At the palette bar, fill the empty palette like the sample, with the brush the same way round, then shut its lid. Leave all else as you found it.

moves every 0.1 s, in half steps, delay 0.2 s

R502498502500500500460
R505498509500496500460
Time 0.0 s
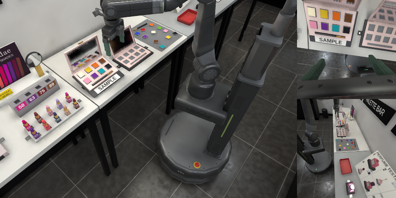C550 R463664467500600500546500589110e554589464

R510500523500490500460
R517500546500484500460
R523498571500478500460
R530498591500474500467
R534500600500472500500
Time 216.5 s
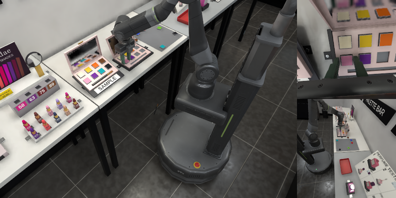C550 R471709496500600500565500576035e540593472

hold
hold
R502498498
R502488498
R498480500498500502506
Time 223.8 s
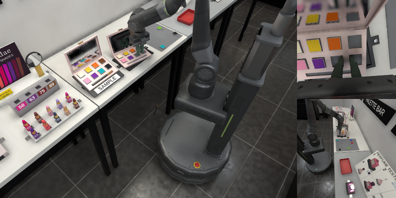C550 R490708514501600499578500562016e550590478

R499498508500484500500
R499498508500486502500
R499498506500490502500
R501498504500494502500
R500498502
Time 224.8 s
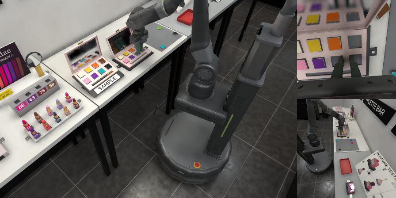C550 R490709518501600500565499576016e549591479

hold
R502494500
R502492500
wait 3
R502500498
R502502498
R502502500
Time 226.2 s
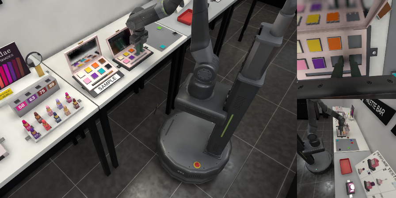C550 R490709518501600500565500576016e548591479

hold
hold
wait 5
R500502500
hold
hold
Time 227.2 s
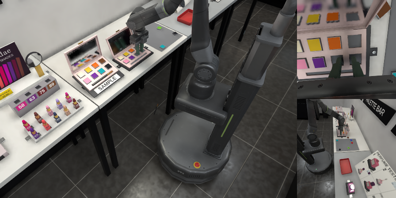C550 R490709518500600500565500576024e548591479

hold
R502490500
R502478500
R505460505
R508448513500502500500
R520450535497510496500
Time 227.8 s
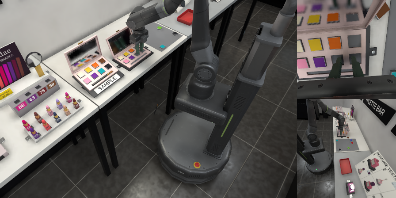C550 R490707518500600500565500576024e551590478

R529462554493518493514
R529478556491524493500
R523490547493524493500
R520496539493524493500
R520500537493524493500
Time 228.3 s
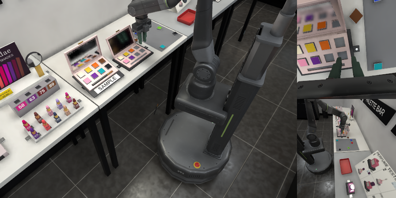C550 R495697529504600495575501566032e553590482

R516500540493524493500
R512498541491524495500
R510498541491524495500
R508498541491524495500
R500498540491524495500
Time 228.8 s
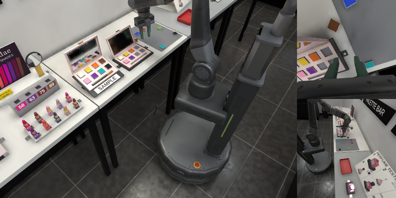C550 R499696540507599486588501548038e549592490

R490498540491524495500
R484498539491524497500
R483500537491524497500
R479500532490524498500
R472502527490524498500
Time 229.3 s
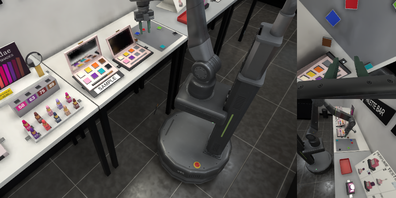C550 R497696551507597476596500527038e543597501

R467502525490524500500
R467504521490524500500
R461516510490524500500
R459528496492522499500
R467530483496514501500
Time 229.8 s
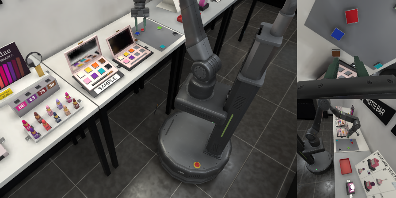C550 R489697558502594465600500505038e536604510

R482524474
R492518477
R498512484
R499506492
hold
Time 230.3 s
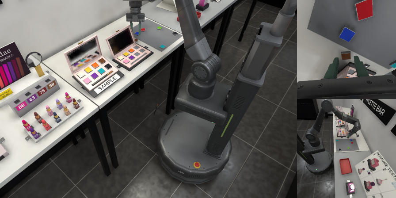C550 R483704554499593462600500496038e533606510

hold
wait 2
R501508494
R500518490
R500522488
R500518490
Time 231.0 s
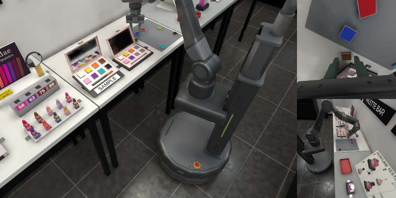C550 R482707553499593462600500496038e532606510

R501512492
R501506494
R502502498
hold
R502500500500502500488
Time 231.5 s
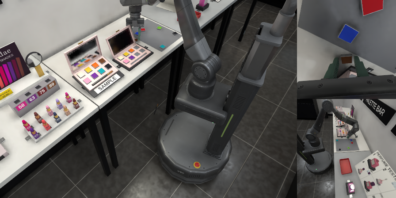C550 R482710551499593462600500496038e531606510

hold
hold
hold
R500498498
hold
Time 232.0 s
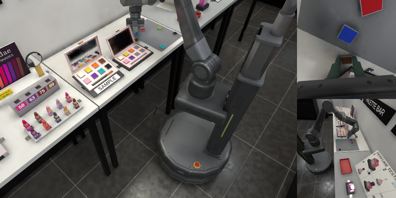C550 R482710551498593462600500496028e531607510

hold
R502498498
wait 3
R502492502
R503486504
R513482508
R528480510500498500500
R546484511500490500500
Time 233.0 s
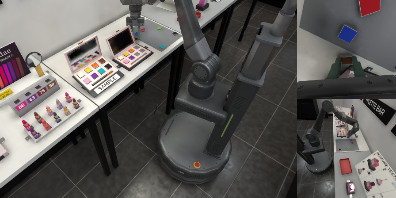C550 R483708552498593462600500496028e532606510

R556490512500482500500
R550496509500478500500
R539498506500476500500
R533498505500476500500
R531496503500476500500
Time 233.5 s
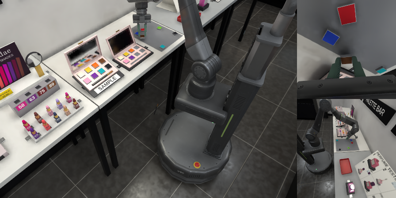C550 R495706555504593462599500511028e537604511

R527498502500476500500
R523500503500478500500
R523502503500478498500
R523504503500476498500
R518510501500476500500
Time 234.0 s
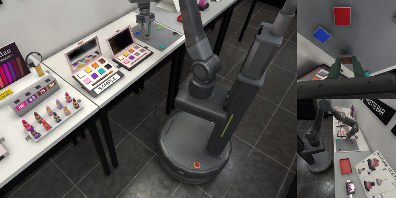C550 R501706557511593464595501530028e538603511

R514516500500478500500
R508516501
R504512499500496500513
hold
hold
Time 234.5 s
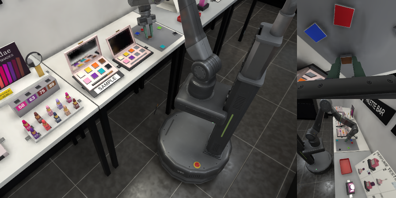C550 R505710557518592466589500546028e536605512

hold
hold
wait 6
R499498496
hold
hold
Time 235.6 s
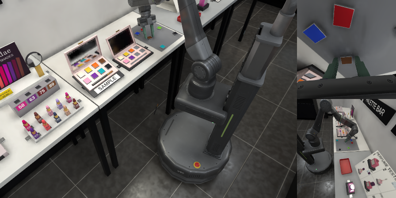C550 R505710557517592466589500546041e536605512

hold
R502490498509500505500
R502480498520500509500
R502476498528500514500
R502480498533500517500
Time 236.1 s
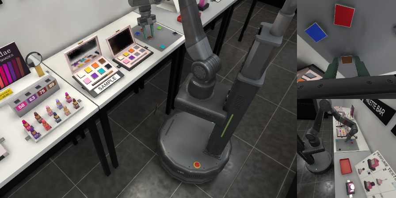C550 R505708557514595472589500546041e539602508

R502484500535500519500
R500486498533500517500
R500492498522500511500
hold
hold
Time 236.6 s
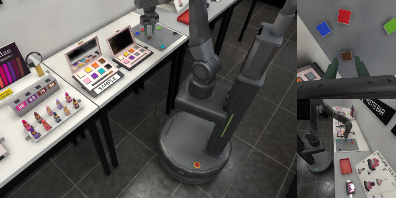C550 R505704557500600499589500546041e549594495

hold
hold
R502508498
R502518500
R502524500
R502522498
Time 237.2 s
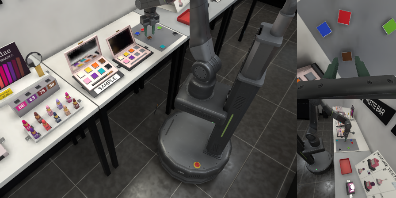C550 R505706557500600499589500546041e548594496

R502516498
R502510498
hold
hold
R502498500502498500485
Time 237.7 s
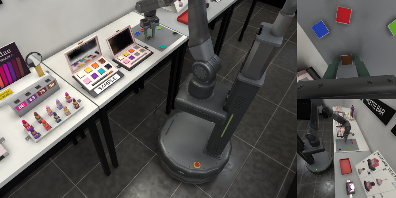C550 R505710557500600499589500546041e547595497

hold
R500498498500500500500
hold
hold
hold
